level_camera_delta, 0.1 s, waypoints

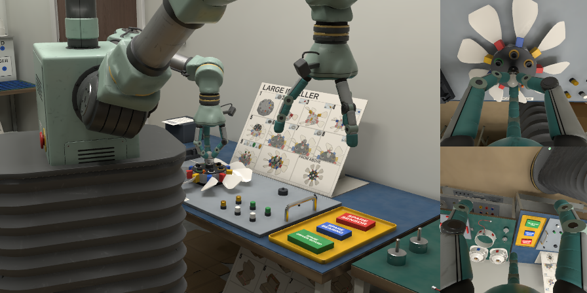R 187 242 984, 0 100 0, -36 0 93, 142, tips 0 -82 147, 71 41 147, -71 41 147. L -30 481 1638, 0 100 0, 95 0 -31, 13, tips 0 14 145, 14 -8 146, -13 -7 146. Base. Camera 584, 0 27 96, 100 0 0

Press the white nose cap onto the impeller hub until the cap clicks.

R500500500500500500500 L500500500500501500487t500501500i499500500m500501500 B500500500
